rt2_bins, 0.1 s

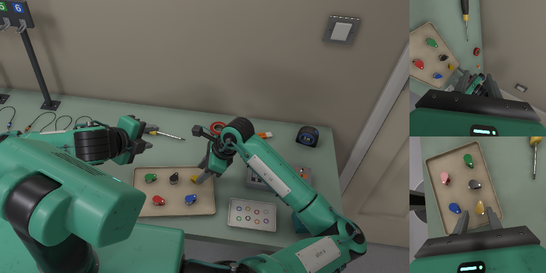R 518 -148 62, -1 43 -90, 100 5 1, 42. L 481 -13 239, 72 -40 -57, 50 -26 82, 40. Camera -154 -211 961, 67 6 -74, 13 -99 4

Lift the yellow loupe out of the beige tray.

0 128 129 125 128 128 126 157 128 128 128 128 128 128 162
